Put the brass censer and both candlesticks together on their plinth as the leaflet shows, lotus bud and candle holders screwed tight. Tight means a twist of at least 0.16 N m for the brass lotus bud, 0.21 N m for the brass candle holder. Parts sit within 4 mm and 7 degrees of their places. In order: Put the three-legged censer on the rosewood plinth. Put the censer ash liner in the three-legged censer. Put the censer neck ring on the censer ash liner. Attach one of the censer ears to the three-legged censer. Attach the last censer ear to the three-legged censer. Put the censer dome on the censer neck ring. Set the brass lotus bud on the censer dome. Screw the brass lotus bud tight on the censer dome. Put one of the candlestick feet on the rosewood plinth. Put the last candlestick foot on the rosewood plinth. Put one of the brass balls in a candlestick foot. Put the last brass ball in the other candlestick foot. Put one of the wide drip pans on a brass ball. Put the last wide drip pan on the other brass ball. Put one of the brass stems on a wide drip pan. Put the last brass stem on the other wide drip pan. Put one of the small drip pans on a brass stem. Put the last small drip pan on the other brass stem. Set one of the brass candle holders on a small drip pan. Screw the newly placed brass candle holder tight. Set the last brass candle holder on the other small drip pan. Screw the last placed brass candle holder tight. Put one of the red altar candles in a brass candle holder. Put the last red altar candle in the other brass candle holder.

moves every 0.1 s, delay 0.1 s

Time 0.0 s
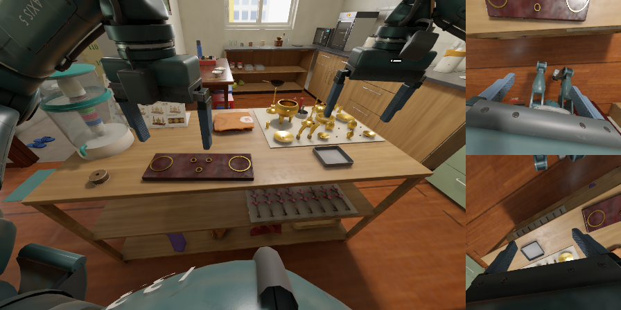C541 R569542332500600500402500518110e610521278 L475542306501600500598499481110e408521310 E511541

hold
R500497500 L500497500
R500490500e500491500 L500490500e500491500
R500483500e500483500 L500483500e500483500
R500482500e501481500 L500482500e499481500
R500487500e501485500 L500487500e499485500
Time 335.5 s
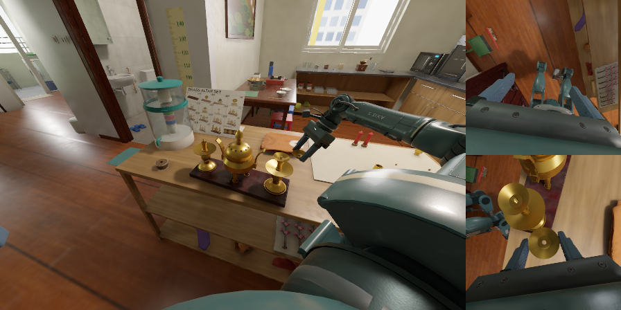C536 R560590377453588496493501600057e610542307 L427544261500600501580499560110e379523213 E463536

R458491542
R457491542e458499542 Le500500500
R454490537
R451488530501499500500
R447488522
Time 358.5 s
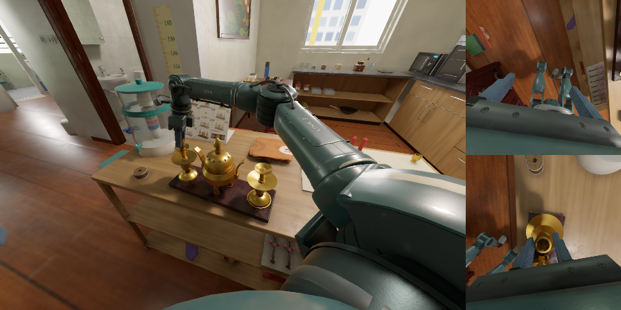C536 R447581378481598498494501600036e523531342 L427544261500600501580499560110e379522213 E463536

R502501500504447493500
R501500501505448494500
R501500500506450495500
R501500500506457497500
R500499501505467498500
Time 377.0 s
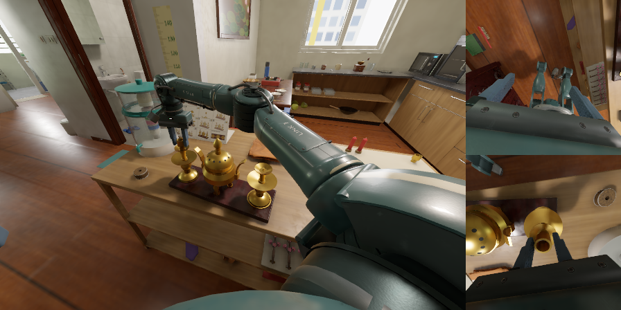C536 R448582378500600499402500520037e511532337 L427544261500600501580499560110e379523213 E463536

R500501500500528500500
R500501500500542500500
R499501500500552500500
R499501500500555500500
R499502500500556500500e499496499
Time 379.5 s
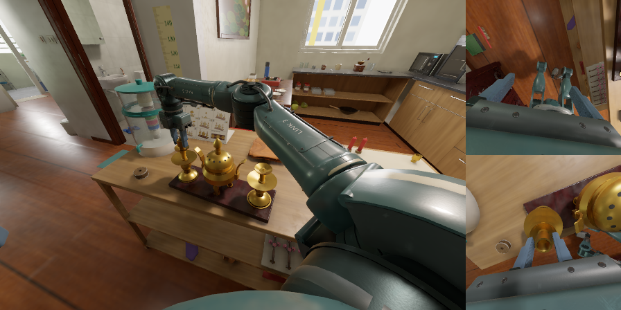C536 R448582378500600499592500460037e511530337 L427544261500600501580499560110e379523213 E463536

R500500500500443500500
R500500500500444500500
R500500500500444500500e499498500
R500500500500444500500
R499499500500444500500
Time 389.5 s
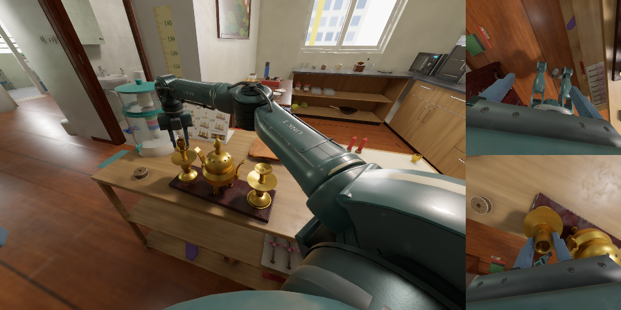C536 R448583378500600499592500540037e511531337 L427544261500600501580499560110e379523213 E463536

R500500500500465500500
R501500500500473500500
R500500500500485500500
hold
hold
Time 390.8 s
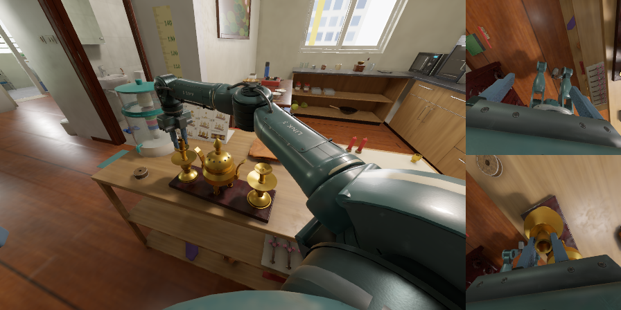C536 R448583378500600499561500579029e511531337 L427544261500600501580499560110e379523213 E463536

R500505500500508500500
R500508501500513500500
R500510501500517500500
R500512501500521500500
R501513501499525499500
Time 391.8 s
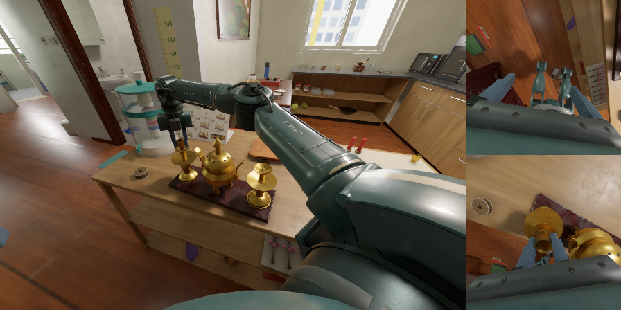C536 R448583379499600501596500527030e511531338 L427544261500600501580499560110e379523213 E463536

hold
hold
hold
R499501500499500500500
R499501499499498500515
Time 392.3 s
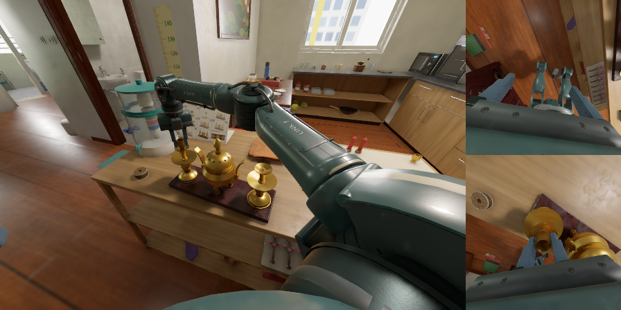C536 R448583378499600501592500539029e512531338 L427544261500600501580499560110e379523213 E463536

R499501499499491500507
R500500500499484500500
R500499500499478500500
R500500500500475500500
R500501500500477500500
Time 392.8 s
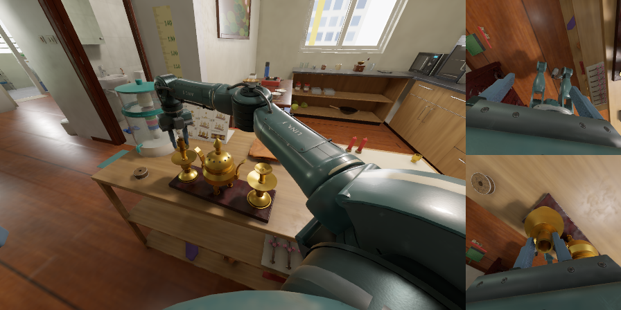C536 R448583378500600499578501563036e511532337 L427544261500600501580499560110e379523213 E463536

R500500500500481500500
R500500500500489500500
hold
hold
R500500501500500500483
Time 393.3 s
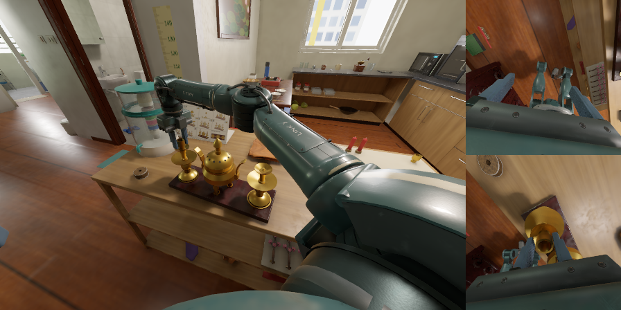C536 R448583378500600499561501579036e511532337 L427544261500600501580499560110e379523213 E463536

R500500501500501500500
R500502501500504500500
R499504500500508500500
R500507500500512500500
R500510501500516500500
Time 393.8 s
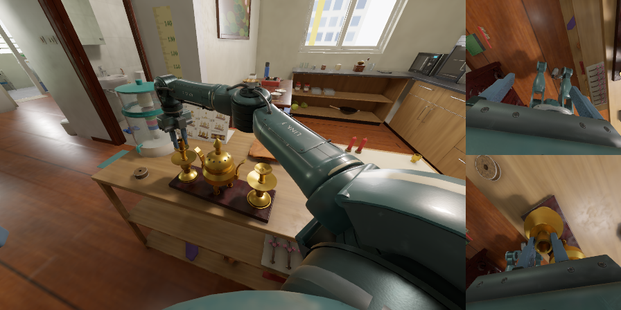C536 R448583379500600500567501574030e510532337 L427544261500600501580499560110e379523213 E463536

R500511500499521500500
R500511500499526500500
R500510500499529500500
R500509500499530499500
R500508500499529499500
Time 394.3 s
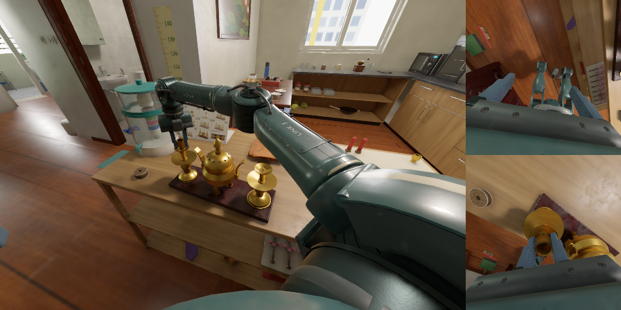C536 R448584379500600500592500538029e511532338 L427544261500600501580499560110e379523213 E463536

R500509500499527500500
R499509500499519500500
R499509500499511500500
R499509500500507500500
R499509501500507500500
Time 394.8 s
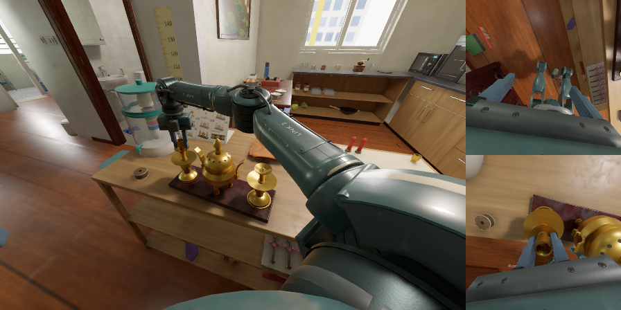C536 R448584379500600500600500505029e511532338 L427544261500600501580499560110e379523213 E463536

R499509501499507500500
R499508501499506500500
R499508500500504500500
hold
hold
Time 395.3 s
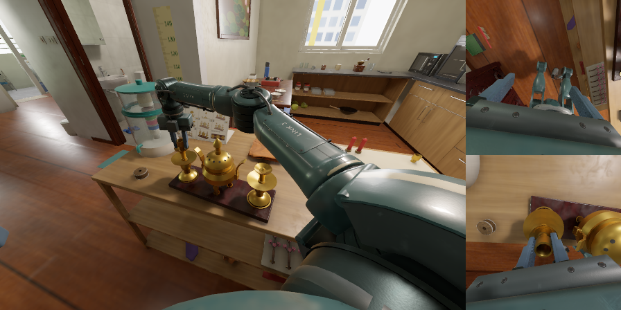C536 R448585379500600500600500497030e511532338 L427544261500600501580499560110e379523213 E463536

R499505501499501500515
R499502501499501500513
hold
hold
hold
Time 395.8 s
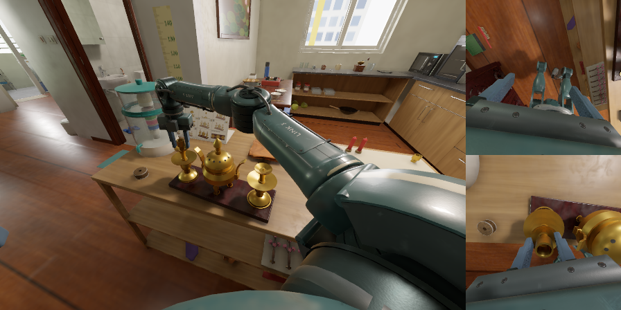C536 R448584379500600499600500496043e510532337 L427544261500600501580499560110e379523213 E463536

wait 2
R500494500
R500484500
R500471500
R502464500501501500510
R515466503502502500500
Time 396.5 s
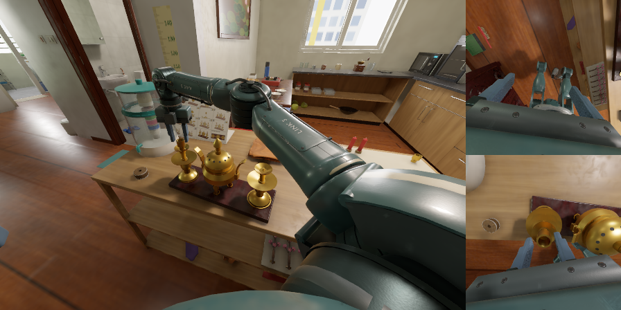C536 R448575378500600499600500496043e510529336 L427544261500600501580499560110e379523213 E463536

R531475507503503500500
R545492511505505499500
R553507512506507499500
R556514512506507499500e561499509
R557514513506507499500e556500504
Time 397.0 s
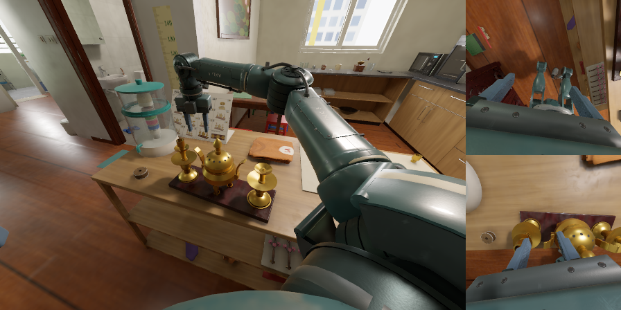C536 R470569384501600509599500486053e531523341 L427544261500600501580499560110e379523212 E463536

R556514512506506499500
R556514512506506499500
R557514512506507498500
R556513512506507498500
R557513512506507498500
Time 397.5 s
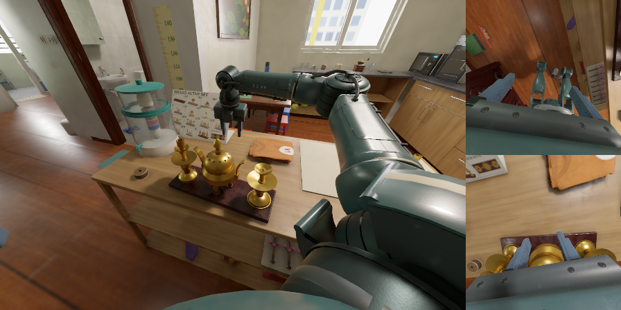C536 R501577391505598521596501474053e561526341 L427544261500600501580499560110e379523212 E463536

R557513512506507497500
R557514512506507497500
R557514512506507497500
R557513512506506497500
R556513512506506497500
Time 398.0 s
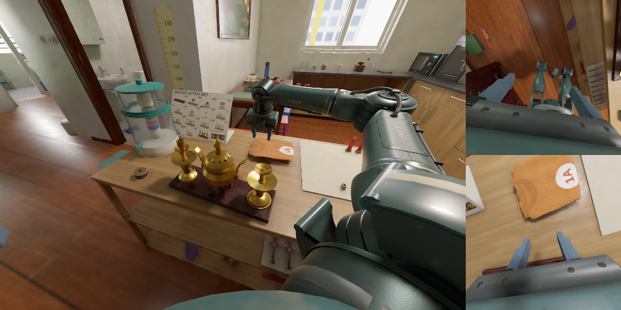C536 R533584399513594531592501461053e582533334 L427544261500600501580499560110e379523213 E463536

R557514512506507497500
R557514511506507497500
R558513511506507497500
R557512512506507496500
R558513512506507496500
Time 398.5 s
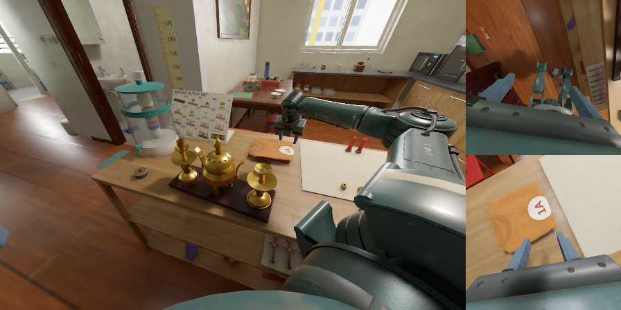C536 R565592406522589540586501449053e597540324 L427544261500600501580499560110e379523213 E463536

R557513511506507496500
R557512511506507496500
R557512511506506496500
R557513511506506496500
R558513511505507496500
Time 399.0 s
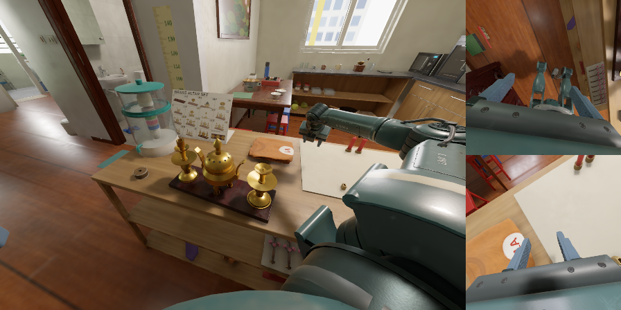C536 R597599413534582546579501439053e603544317 L427544261500600501580499560110e379523213 E463536

R557513511505507495500
R556513511505507495500
R554512511505506496500
R550511510505506496500
R536507507504504496500
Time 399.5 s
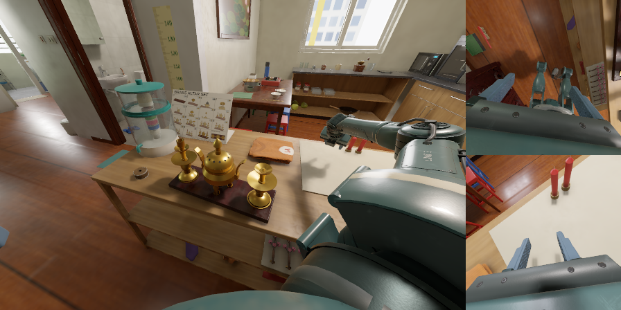C536 R628607419546575547570502429053e601544320 L427544261500600501580499560110e379523213 E463536

R521504505502503498500
R509502503
hold
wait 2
B498498500
B494494500
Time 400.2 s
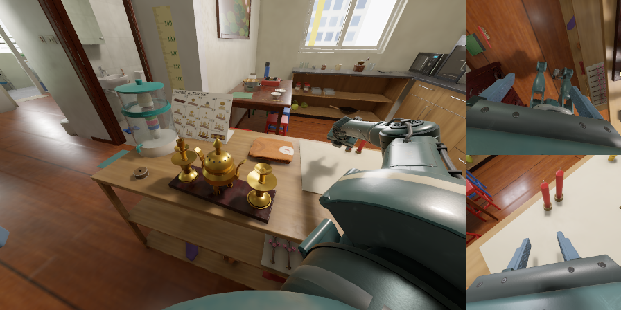C536 R637609421550573547568502426053e596546324 L427544261500600501580499560110e379523213 E463536

L501500500 B490489500
R501501500 B486485500
B482482500
B479478500
B476475500
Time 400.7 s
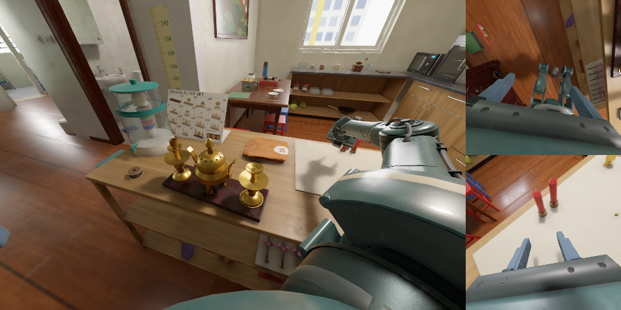C536 R637609421550573547568502426053e598546324 L427545261500600501580499560110e381523212 E463536

B473472500
B471469500
B469467500
B467466500
B465464500
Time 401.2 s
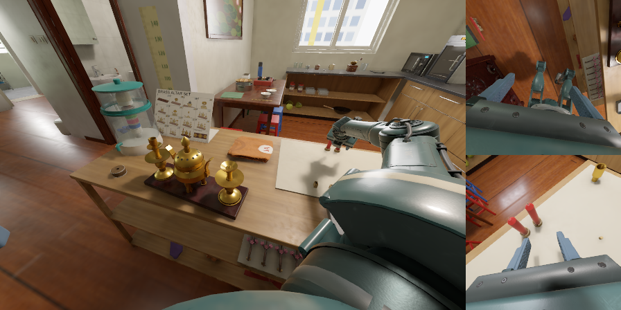C536 R637609421550573547568502426053e596546324 L427545261500600501580499560110e379523213 E463536

B465463500
B465463500
B465463501
B465464501
B467465500
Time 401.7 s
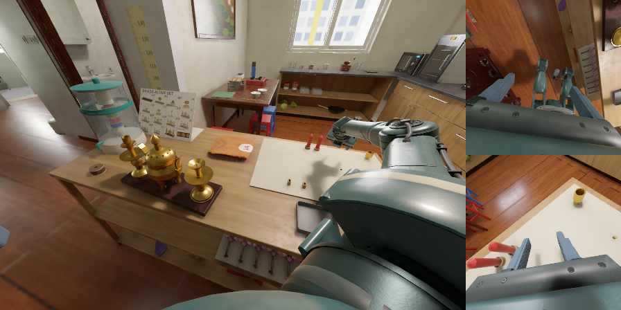C536 R637609421550573547568502426053e596546324 L427545261500600501580499560110e379523212 E463536

B468467500
R500500500500500499500 B470469500
B473472500
B476474500
B479478500
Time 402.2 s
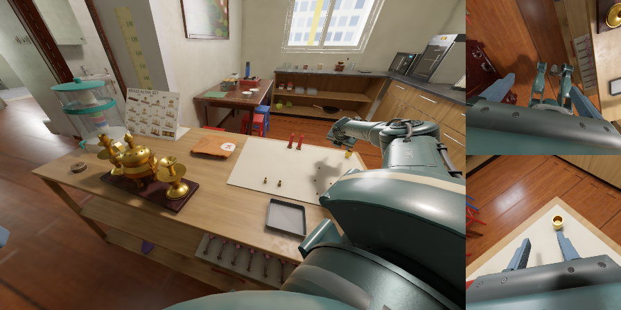C536 R637609421550572547568501426053e596546324 L427544261500600501580499560110e379523213 E463536

B482481500
B486485500
B490489500
R499500501 B494494500
B498497500
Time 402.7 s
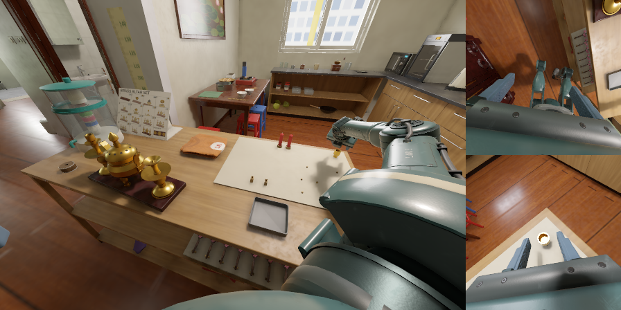C536 R637609421550572547568501426053e596546324 L427544261500600501580499560110e379523213 E463536

B502495500
B507490500
B510487500
B507489500
hold
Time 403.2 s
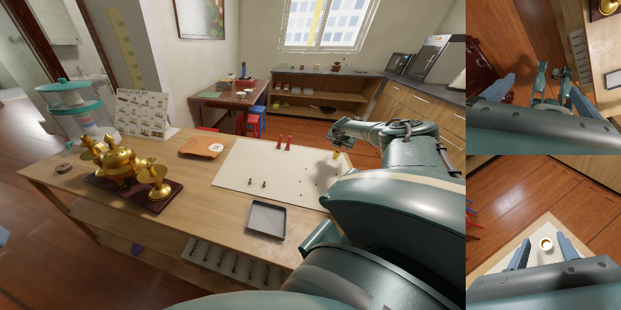C536 R637609421550572547568501426053e596546324 L427544261500600501580499560110e379523212 E463536

hold
hold
hold
hold
hold
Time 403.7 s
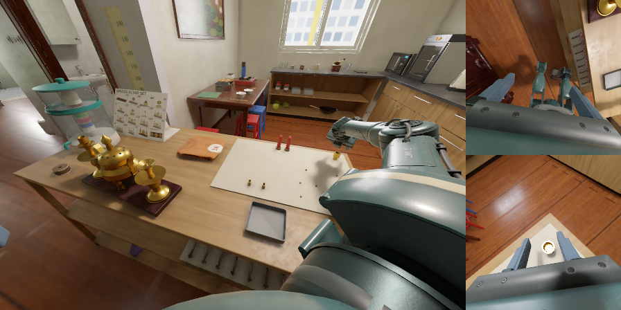C536 R637609421550572547568501426053e596546324 L427545261500600501580499560110e379523213 E463536

hold
R500509498
R501518497
R501524498
R500526499
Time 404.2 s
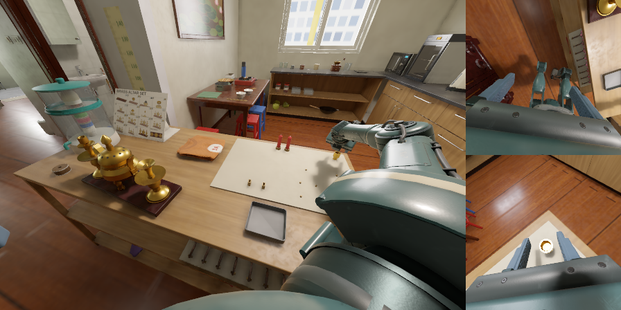C536 R637614420550572547568501426053e596547325 L427544261500600501580499560110e379523213 E463536

R499523499
R499515500
R500507500
hold
hold
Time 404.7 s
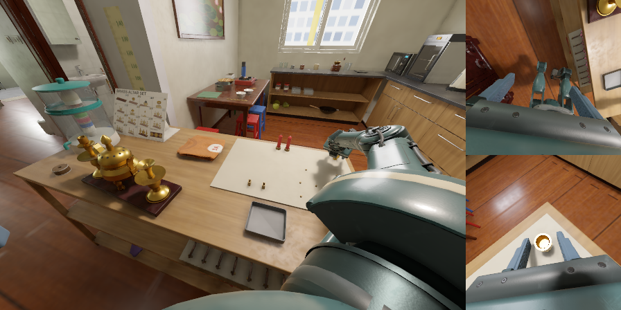C536 R637623420550572547568501426053e591551328 L427545261500600501580499560110e379523213 E463536

R500500500500500500470
hold
hold
hold
hold
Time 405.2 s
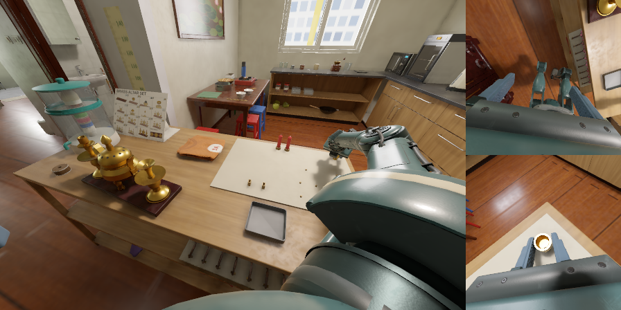C536 R637623420550572547568501426029e591551328 L427545261500600501580499560110e379523213 E463536

hold
hold
R499500500500500500493
hold
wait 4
R500493500
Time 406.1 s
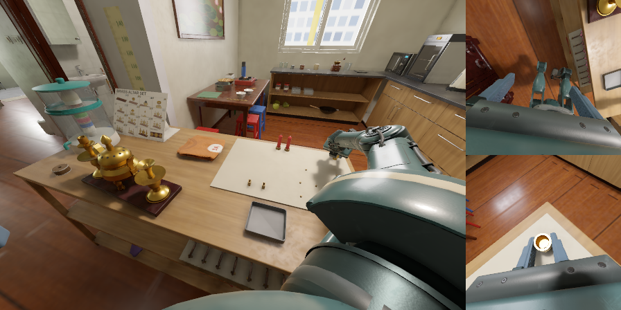C536 R637623420550572547568501426029e591551328 L427545261500600501580499560110e379523213 E463536

R499485499
R493476498500498500500
R482471496500494500500
R465476492500487500500
R450483489501481500500
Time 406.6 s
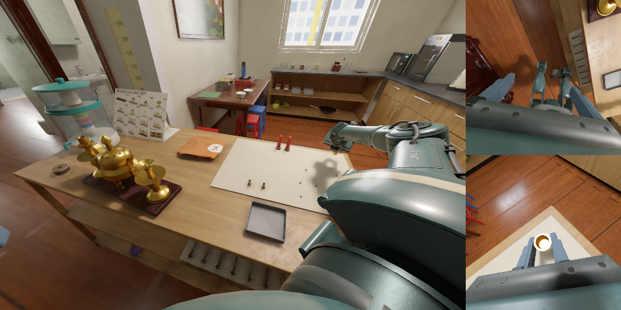C536 R631612418547572551572501431029e599546322 L427545261500600501580499560110e379523213 E463536

R443487487501478500500
R441489486500477501500
R439490486499477501500e512503478
R438491485499477500500e509504484
R438491485500477500500e507501487
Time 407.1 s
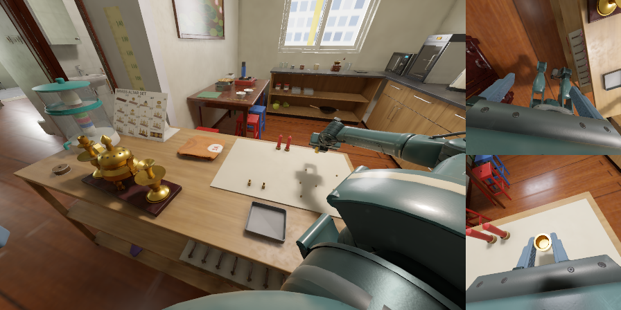C536 R599604410523571566594501467029e611545306 L427544261500600501580499560110e379523213 E463536

R439491484500477500500e504500492
R438490483499477501500e502500496
R438490484499477501500e500500500
R438491483500477500500e499498503
R438491483500477500500e497499506
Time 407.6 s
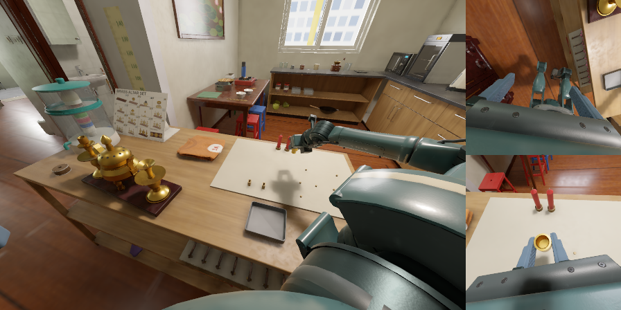C536 R566598401493571570600501509029e613546302 L427545261500600501580499560110e379523213 E463536

R438490482499477500500
R439490482499477500500
R439490482500477500500
R439489481500477501500
R440490481499478501500
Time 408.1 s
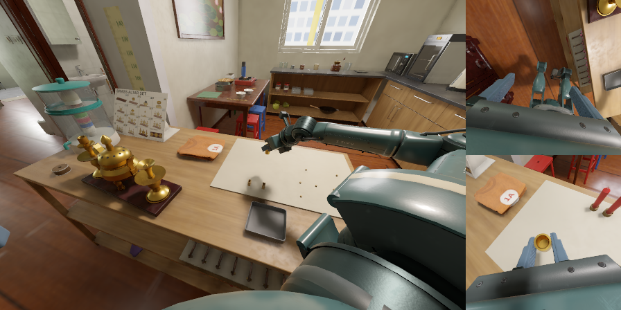C536 R532592390464571560586500551029e610544308 L427545261500600501580499560110e379523213 E463536

R441490481500478500500
R440489481500477500500
R441489481500477500500
R441489480500478501500
R442489480500478501500e470493528 Le500500500
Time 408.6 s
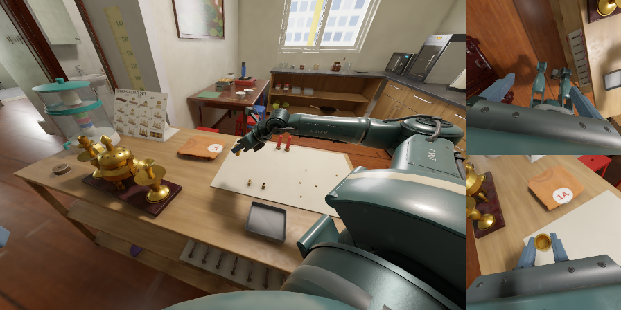C536 R499586379443572539556500583029e599543321 L427545261500600501580499560110e379523213 E463536

R442489480500478500500
R443488480500478500500
R443490479500478500500
R444489480500478500500
R443489480500478500500e452496520
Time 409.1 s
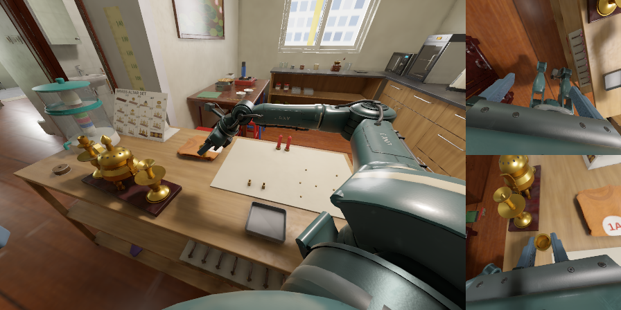C536 R467581367432572511517500599029e579540336 L427545261500600501580499560110e379523213 E463536

R444489480500478501500e448496517
R447489481500479501500e447499513
R453490482500481500500e451500508
R465493486501486500500
R478495492501491501500
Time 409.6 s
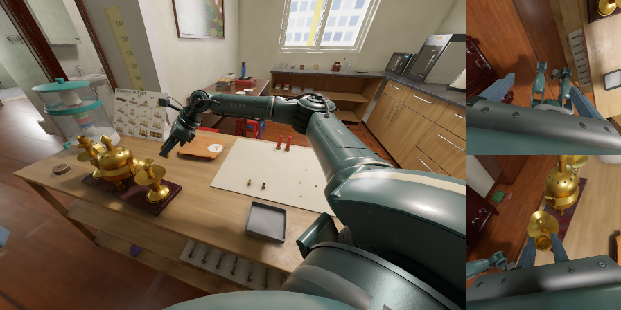C536 R438575356433572483477501597029e550539345 L427544261500600501580499560110e379523213 E463536

R490497497
R498499500500499500500
R500500500
hold
R499500500
R494501498
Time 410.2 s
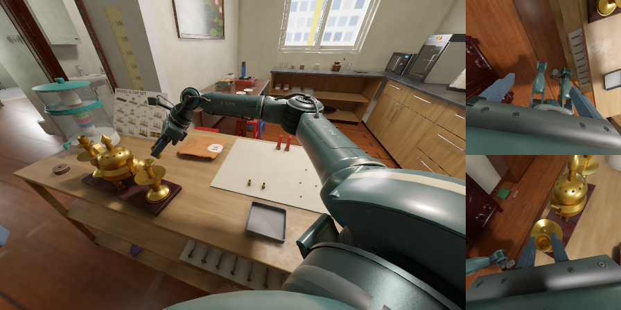C536 R434574354433572480471501596029e543539345 L427544261500600501580499560110e379523213 E463536

R486502496
R478503494
R475504493
R481506495
R489507497
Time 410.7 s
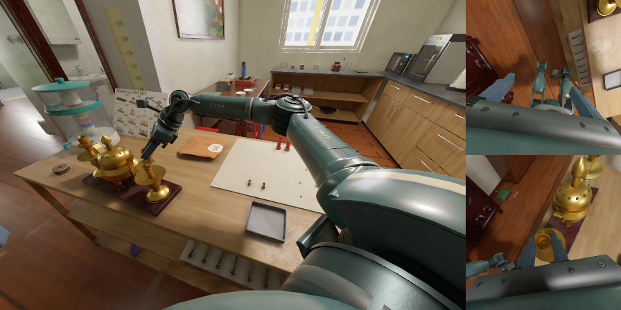C536 R425575352434572479471501596029e535539345 L427544261500600501580499560110e379523213 E463536

R496505499
hold
hold
R500499500
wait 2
R500501500
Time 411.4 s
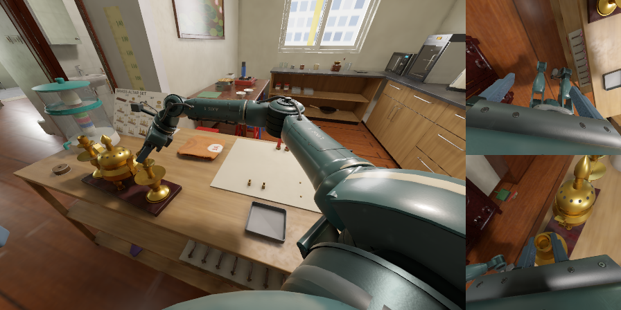C536 R422577351434572480471501596029e532540344 L427544261500600501580499560110e379523213 E463536

R500503500500500501500
R500504500
R501504500
R500505500
R500507500
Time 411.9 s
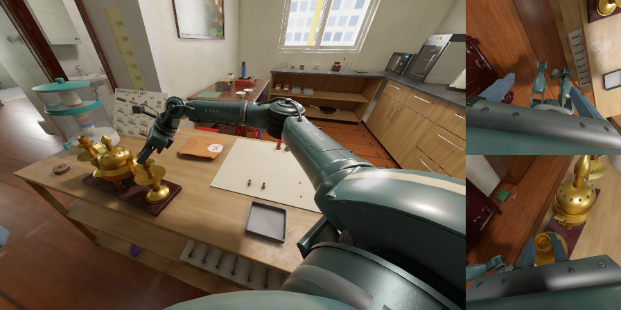C536 R422579351433571480471500596029e533541344 L427544261500600501580499560110e379523213 E463536

hold
hold
R499503500500508500500
R499503501500517500500
R499503502500523499500e506475499
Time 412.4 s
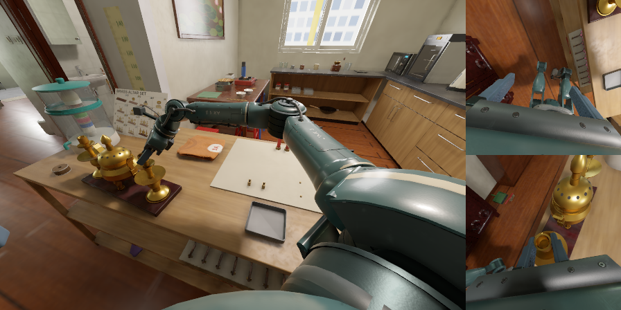C536 R422580351431571486480500598029e534541345 L427544261500600501580499560110e379523213 E463536

R500503502500527499500
R500503502500527499500
R501504502499527499500e492481496
R501504501499528499500e489496498
R501504501499530499500e484502498
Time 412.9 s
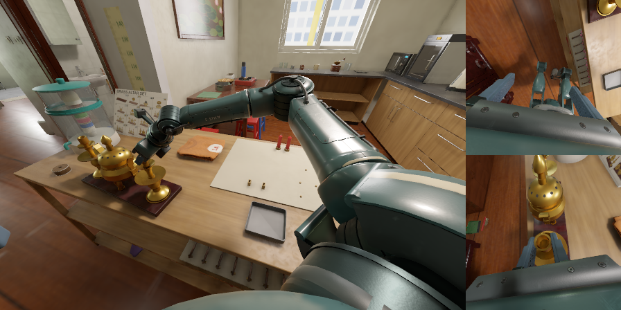C536 R422580353433571521530500595029e534528343 L427545261500600501580499560110e379523213 E463536

R501503502499534500500e475497495
R502503502500535500500
R502503501500536500500
R502503501499536500500
R502503501499536500500
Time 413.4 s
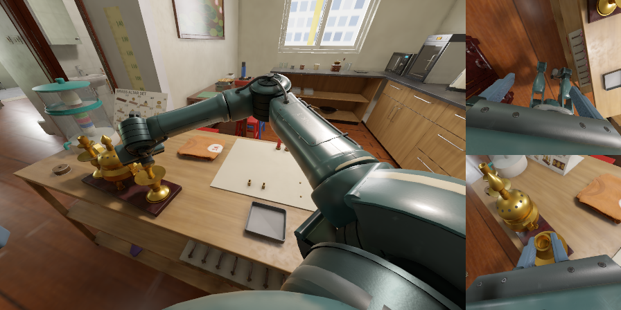C536 R423580354459571557582501558029e520526340 L427545261500600501580499560110e379523213 E463536

R503503500500535500500
R503503499500534500500e460503479
R502503499499530500500
R501503499499521500515e476501484
R500502498497501500508
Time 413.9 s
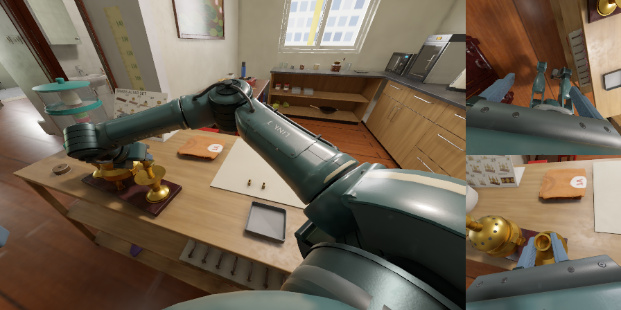C536 R425580354499571570600501500029e500527330 L427544261500600501580499560110e379523213 E463536

R498501498493480500500
R498499499489462498500
R498500498488451496500
R498500498489451494500e542499518
R498500498491455493500
